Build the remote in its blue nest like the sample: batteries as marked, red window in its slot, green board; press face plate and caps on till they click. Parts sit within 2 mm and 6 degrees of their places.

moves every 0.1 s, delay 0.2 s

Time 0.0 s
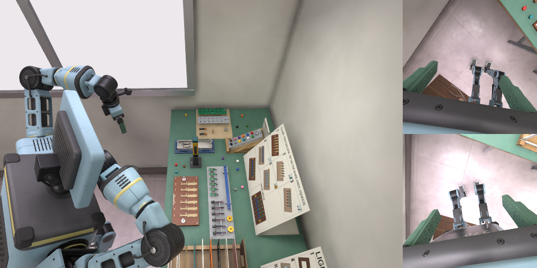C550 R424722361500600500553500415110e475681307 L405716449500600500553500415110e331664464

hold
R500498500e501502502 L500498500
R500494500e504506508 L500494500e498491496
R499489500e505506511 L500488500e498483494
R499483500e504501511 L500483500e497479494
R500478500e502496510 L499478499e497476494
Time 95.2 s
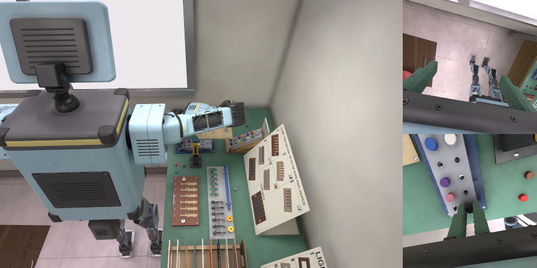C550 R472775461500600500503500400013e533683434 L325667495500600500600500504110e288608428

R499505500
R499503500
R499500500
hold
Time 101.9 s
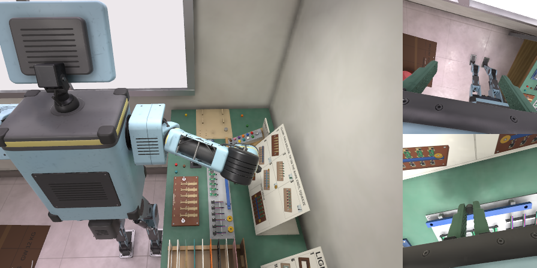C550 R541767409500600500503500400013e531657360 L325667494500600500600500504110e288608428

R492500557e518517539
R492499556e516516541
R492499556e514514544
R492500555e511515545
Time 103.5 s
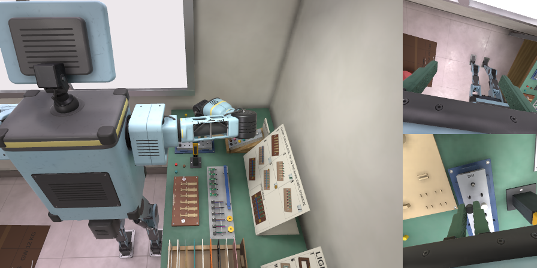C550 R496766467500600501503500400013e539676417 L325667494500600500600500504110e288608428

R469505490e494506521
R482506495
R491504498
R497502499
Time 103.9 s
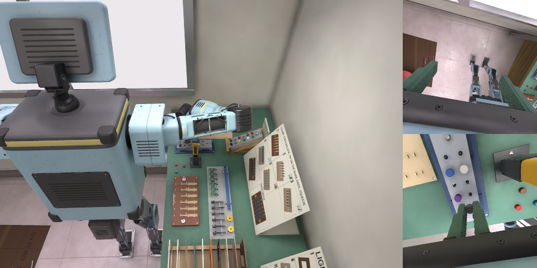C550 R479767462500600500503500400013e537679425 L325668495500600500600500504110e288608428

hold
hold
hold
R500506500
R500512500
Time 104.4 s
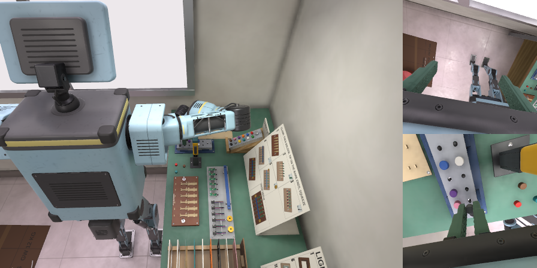C550 R478768462500600500503500400013e537680426 L325667495500600500600500504110e288608428

R500512499
R500509500
R500507500
R500506500
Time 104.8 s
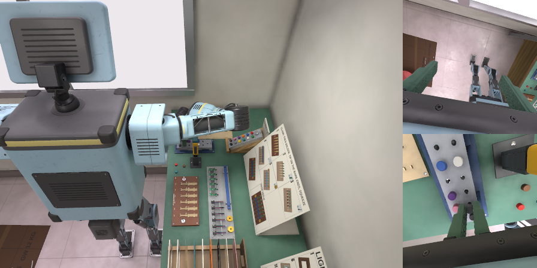C550 R478773462500600500503500400013e536681428 L325668495500600500600500504110e288608428

R500506500
R500506500
R500506500
R500506500
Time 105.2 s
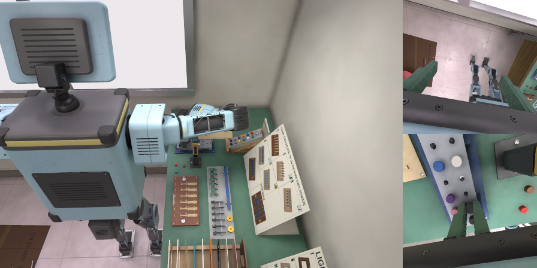C550 R478775462500600500503500400013e535682428 L325667495500600500600500504110e288608428

R500504500
R500501500
hold
hold
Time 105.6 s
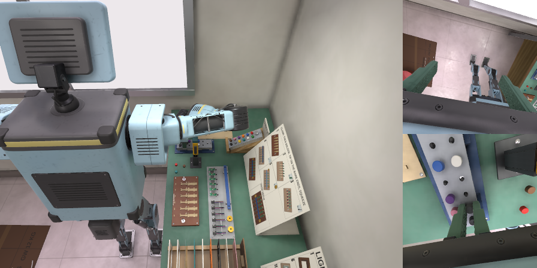C550 R478775462500600500503500400013e535682428 L325668495500600500600500504110e288608428

hold
hold
R500501500499500500510
R500501500499500500503
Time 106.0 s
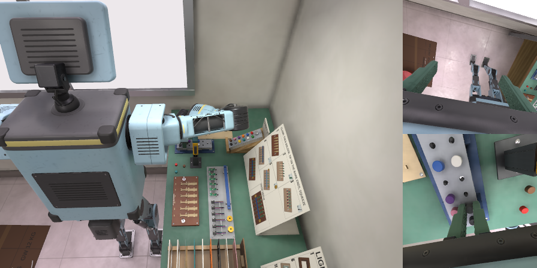C550 R478775462500600500503500400013e535682428 L325667494500600500600500504110e288608428

R500499500
R500491500
R503483501
R518484508
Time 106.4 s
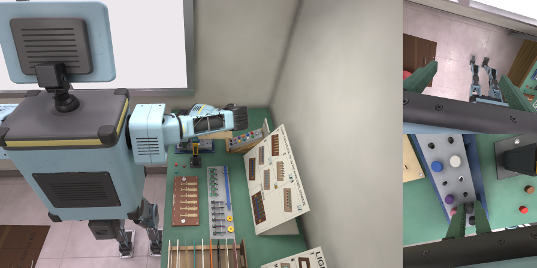C550 R478775462500600499503499400016e536682428 L325668495500600500600500504110e288608428

R533490516500500498500
R543496520500500497500
R547499521500500496500
R547500522500500496500
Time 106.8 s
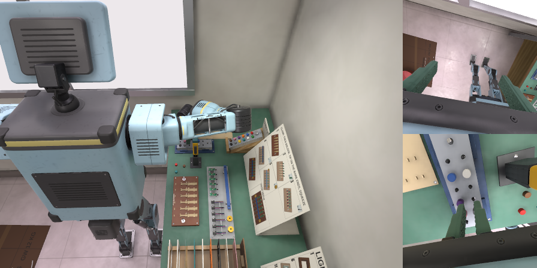C550 R490769468503600500503500400016e538678422 L325667494500600500600500504110e288608428

R547500522500500495500
R547499521501500495500
R547499521501500495500
R547500521500500496500
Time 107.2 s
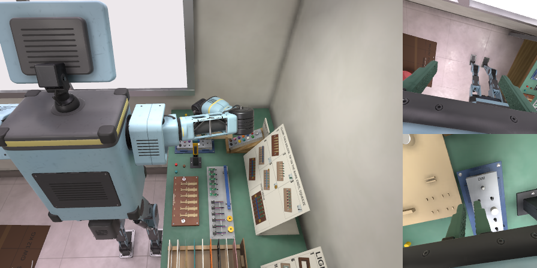C550 R508769476508600500503499400016e539677420 L325667495500600500600500504110e288608428

R548500522500500496500e498498509
R547500522500500495500
R546499522501500495500
R547500521500500495500
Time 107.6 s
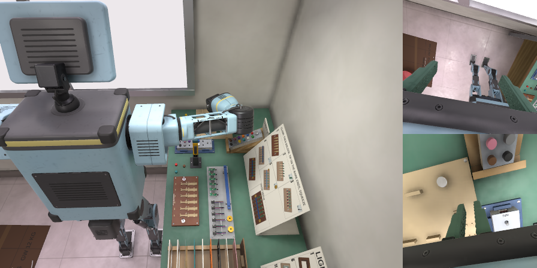C550 R529769486514599500503500400016e538676423 L325668495500600500600500504110e288608428

R547500521500500495500
R547501522500500495500
R546501521501500496500
R541504519501500496500
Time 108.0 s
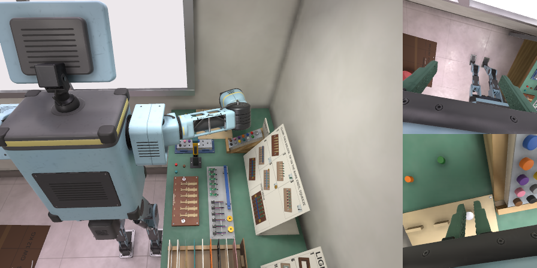C550 R552769497522598500503499400016e535679430 L325667494500600500600500504110e288608428

R535508516
R522512511500500498500
R511513506
R503508502
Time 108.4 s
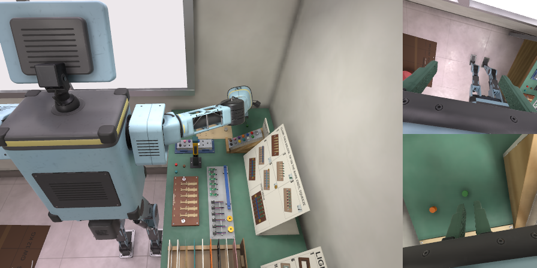C550 R567772504525597500502500400016e530684440 L325667495500600500600500504110e288608428

hold
hold
hold
R502509500500500500508
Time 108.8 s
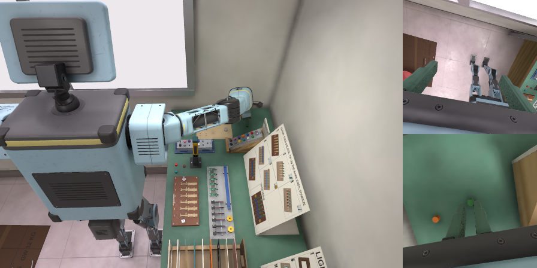C550 R568774504526597501503500400016e528685441 L325667494500600500600500504110e288608428

R504516500
R503517500
R502514500
R501510499
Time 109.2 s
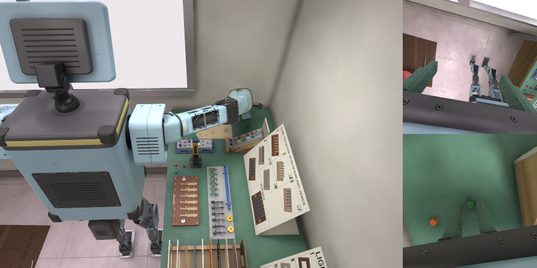C550 R569779504526597500503500400024e526689444 L325668495500600500600500504110e288608428

R500506500
R500503500
R500503500
hold
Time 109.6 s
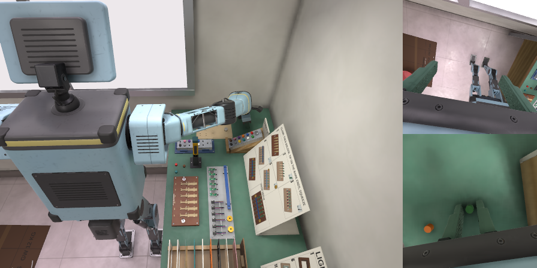C550 R570782504526597501503500400024e525692445 L325667495500600500600500504110e288608428

hold
hold
R500501500
R500500500
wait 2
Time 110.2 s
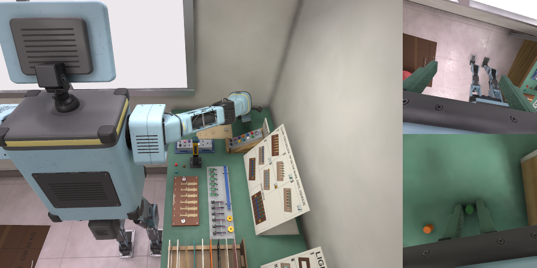C550 R570782504526597500503500400024e524692445 L325668495500600500600500504110e288608428

R500500500500500500476
hold
hold
hold
